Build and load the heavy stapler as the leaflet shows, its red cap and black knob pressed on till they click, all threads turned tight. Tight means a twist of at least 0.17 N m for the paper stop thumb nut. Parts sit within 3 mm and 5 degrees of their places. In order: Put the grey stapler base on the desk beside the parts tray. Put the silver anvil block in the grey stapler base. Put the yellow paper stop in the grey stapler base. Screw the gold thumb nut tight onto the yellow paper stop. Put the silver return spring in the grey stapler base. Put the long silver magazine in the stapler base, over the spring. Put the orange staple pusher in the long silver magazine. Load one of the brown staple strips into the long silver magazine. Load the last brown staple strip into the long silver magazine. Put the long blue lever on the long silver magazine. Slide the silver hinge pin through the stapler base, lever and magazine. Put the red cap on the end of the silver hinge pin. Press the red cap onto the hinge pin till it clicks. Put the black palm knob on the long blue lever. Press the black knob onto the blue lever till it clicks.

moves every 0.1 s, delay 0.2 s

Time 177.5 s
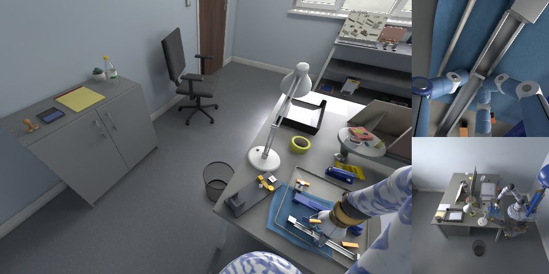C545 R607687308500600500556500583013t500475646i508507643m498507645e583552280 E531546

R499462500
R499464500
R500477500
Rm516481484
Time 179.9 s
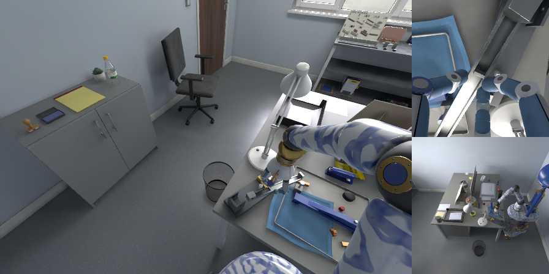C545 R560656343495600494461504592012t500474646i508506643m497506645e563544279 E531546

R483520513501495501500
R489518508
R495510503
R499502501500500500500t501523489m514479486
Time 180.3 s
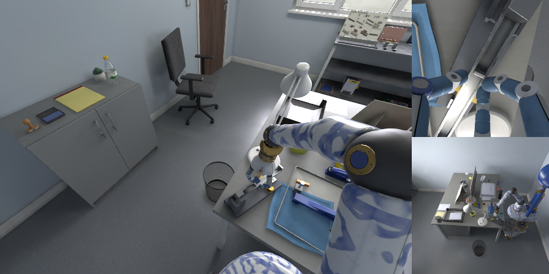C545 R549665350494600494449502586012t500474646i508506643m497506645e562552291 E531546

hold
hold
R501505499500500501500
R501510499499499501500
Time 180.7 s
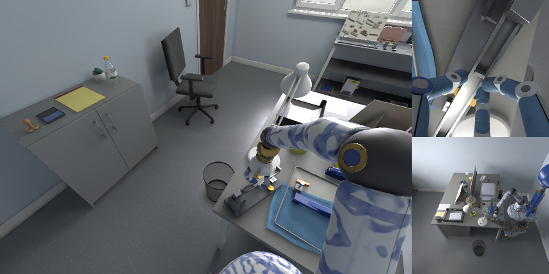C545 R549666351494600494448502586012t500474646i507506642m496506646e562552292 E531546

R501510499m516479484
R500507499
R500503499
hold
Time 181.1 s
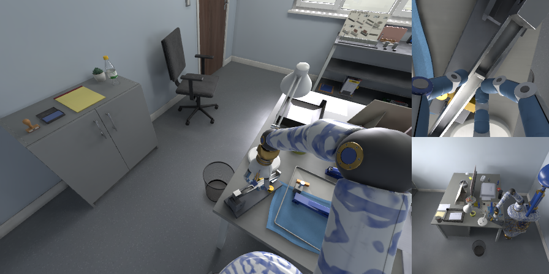C545 R549670350493600493448502585012t500474646i505507642m495506647e562554294 E531546

hold
R500497501497498495500
R499496501494496490500
R497496501492494489500
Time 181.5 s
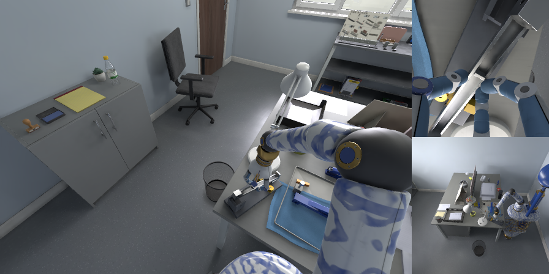C545 R549671350494600493448503585012t500474646i505507642m495506647e562555294 E531546

R498496501493494490500
R499497500496497493500m517480483
hold
hold
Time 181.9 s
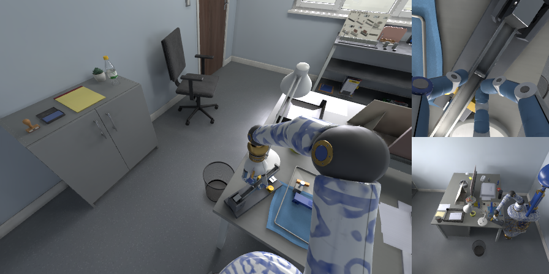C545 R549670351510598483443519580012t500474646i505507642m495506647e556557298 E531546

hold
R501499501493501503500
R501499502487502507500
R501500502485503508500
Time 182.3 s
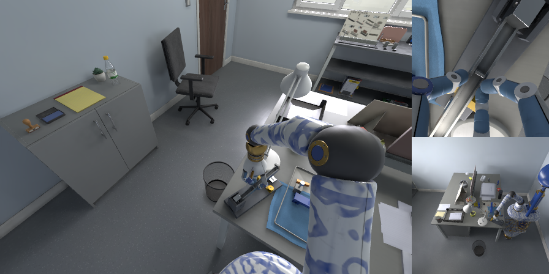C545 R549669351510597479443523579012t500474646i505507642m495506647e556559301 E531546

R501500501486502507500
R500500501492501504500
hold
hold
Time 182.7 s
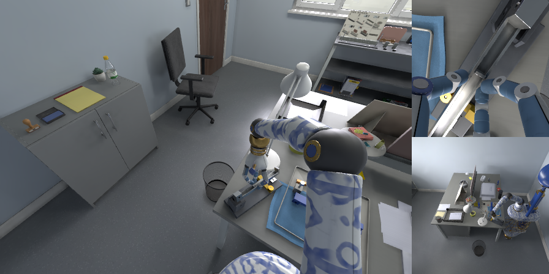C545 R549670351500592462443532576012t500474646i505507642m495506647e559566306 E531546

hold
R501501500
R501503499
R501505499499500500500m518481483
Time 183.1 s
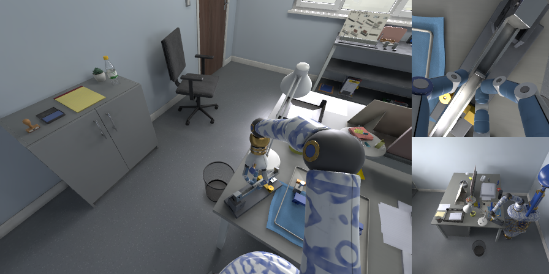C545 R549670351500592461443532576012t500474646i505507642m495506647e560568307 E531546

R500506500
R500506500
R500506500
R500506500
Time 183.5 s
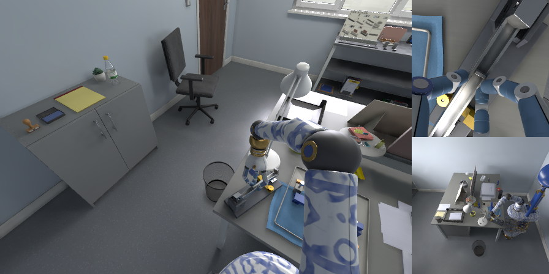C545 R550673350500592460443532575012t500474646i505507642m495506647e560570309 E531546

R500506500
R500505500
R500503500
R500502500
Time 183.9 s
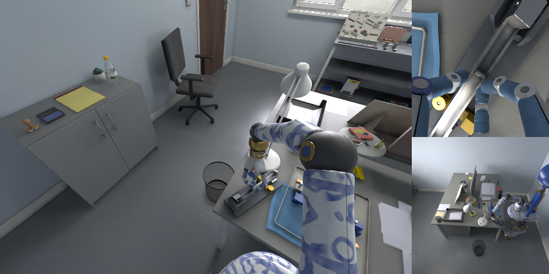C545 R550676350500592461443532575012t500474646i505507642m495506647e560571309 E531546

R500502500
R499501499
R498500499
R497500498
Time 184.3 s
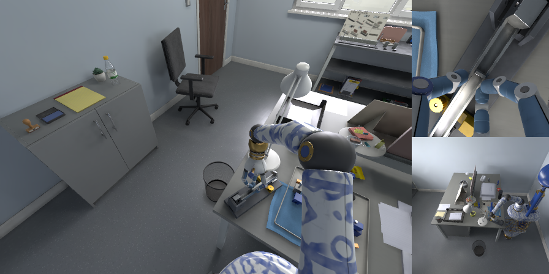C545 R549678350500592461443532575012t500474646i505507641m495506647e560572310 E531546

hold
R499500499
R499501499
hold
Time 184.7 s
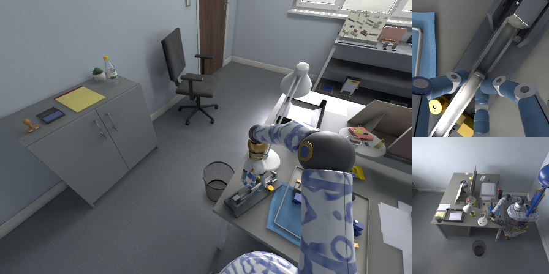C545 R549678350500592461443532575012t500474646i505507641m495506647e559572310 E531546

hold
R499502499t500518492i491492493m515487488
Rt500506498i497497498m505495497
Rt500499500i500501500m499500500
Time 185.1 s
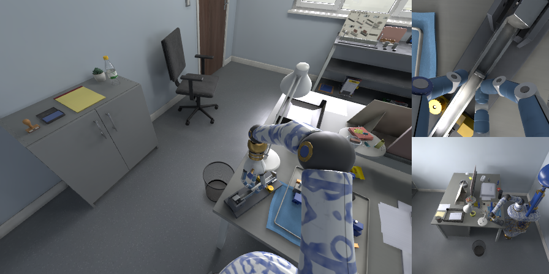C545 R549678350500592461443532575012t500474646i505507641m495506647e559572310 E531546

Rt500499500i501501500m499501500
Rt500499500i501501500m498501500
R500500500t500499499i502501500m498501499
Rt500495499i508504501m494503499
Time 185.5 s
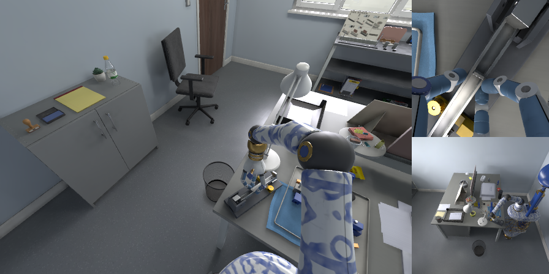C545 R548678350500592461443532575016t500471647i506507642m493507647e559572310 E531546

Rt500490499i515507503m484507499
Rt500493500i516506504m481509500
Rt500498500i513504503m486506500
R500499500t500503500i508502502
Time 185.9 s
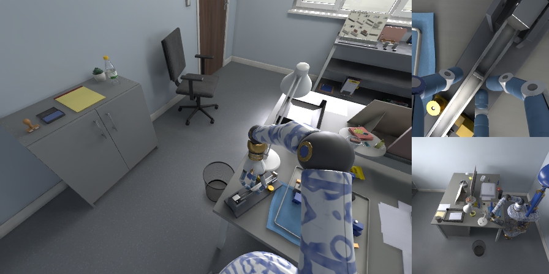C545 R549678350500592461443532575033t500465646i515512643m484511646e559572310 E531546

R500494500t500504500
R500487500t500504500i502501501
R500481500t500504501
R500478500
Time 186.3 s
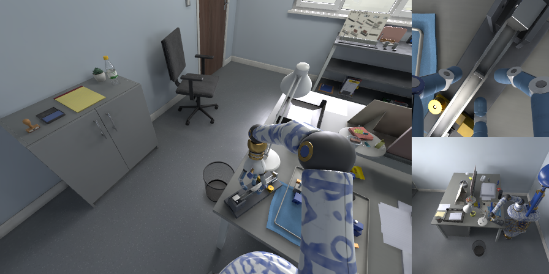C545 R549676350500592460443532575046t500466646i525515646m474515646e559571310 E531546

R500474500t500502500i501500500
R500473500
R500482500
hold
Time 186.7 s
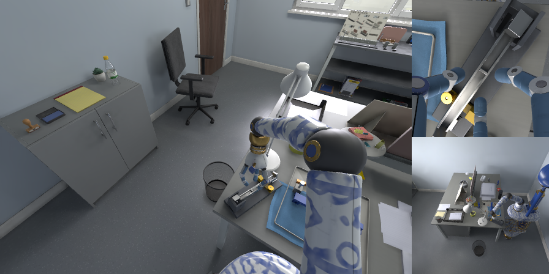C545 R548666350500592461443532576044t500470647i526515646m474515646e559567307 E531546

R501499500
hold
R502500499501502499500t500502500i498499500m502499500
R511500493503511495500t500504500i496498500m503498500
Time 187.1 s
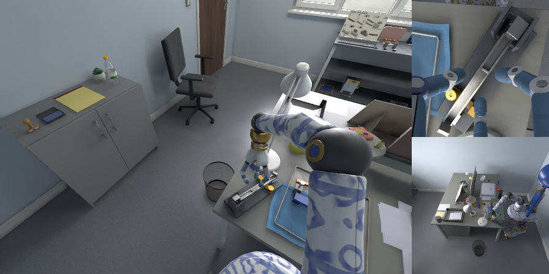C545 R549663350500592461443532575044t500470646i526515646m474515646e559565305 E531546

R521499486505522491500t500504500
R527498483507529490500t500504500i496498500m503498500
R528498482508531489500t500501500i499500500m501500500
R529498481508531490500t500506498i493496497m507496497
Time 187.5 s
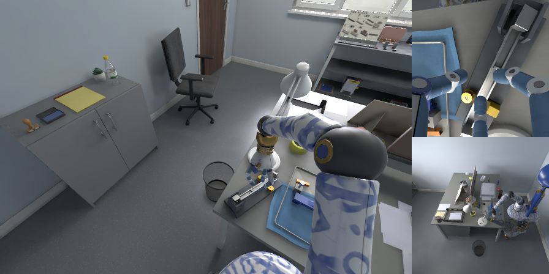C545 R555663346500594466464532588038t500474646i523513646m476514646e560561301 E531546

R529498481507531491500t500501500i499499500m501499500
R529498482507532492500t500504498i495497498m505497498
R528499482507532493500t500510496i487493494m512493494
R529499481507532494500t500500501i500500501m500500501
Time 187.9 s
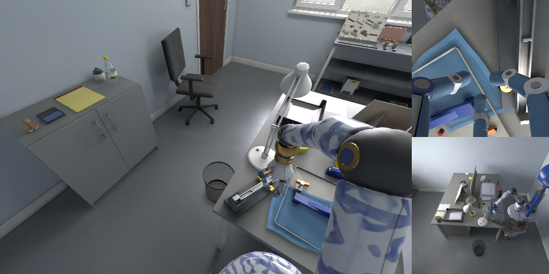C545 R568663339500597477513523596029t500477646i519511645m480512645e561552291 E531546

R529498482507532494500t500505499i494496498m506496498
R528498482507532495500t500493503i509505504m493504504
R528499482508532496500m495503503
R528499482508532497500i507504503
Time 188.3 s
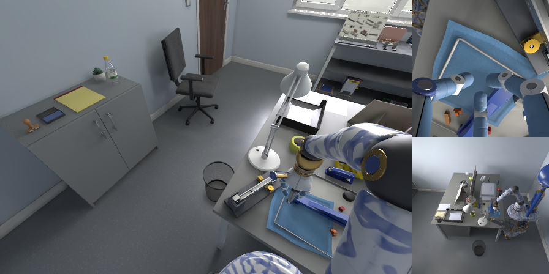C545 R580662332500599488559510580018t500482645i514508644m485508644e562546283 E531546

R528499482507533498500
R528499482507533499500
R529499481507532500500
R529499481507532501500
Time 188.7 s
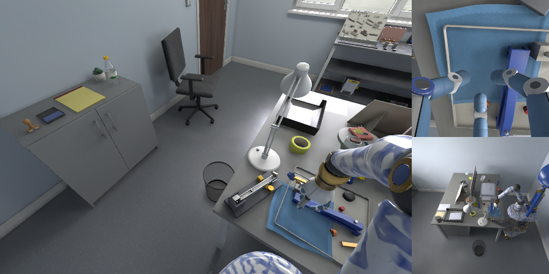C545 R595662324500600501593500536031t500476646i521512647m480512647e564542274 E531546

R528500482507532502500
R529500482507532503500
R530501481507532504500
R531504480507530504500
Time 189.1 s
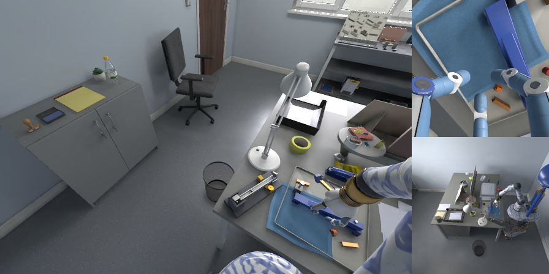C545 R606662317499599511600502494031t500476646i521512647m480512647e567541270 E531546

R530507481506525503500
R525510484503515502500
R518511489501505501500
R510508495
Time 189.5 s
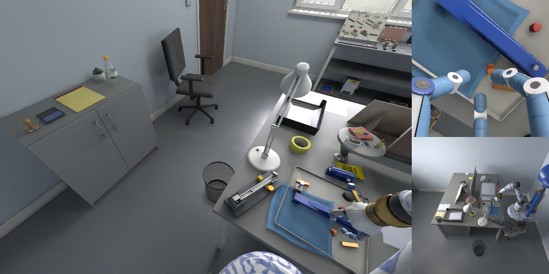C545 R620664310499598520589510455031t500476646i521512647m480512647e573542268 E531546

R503503498
hold
hold
R500510501500499500500t500502500i498499500m502499500
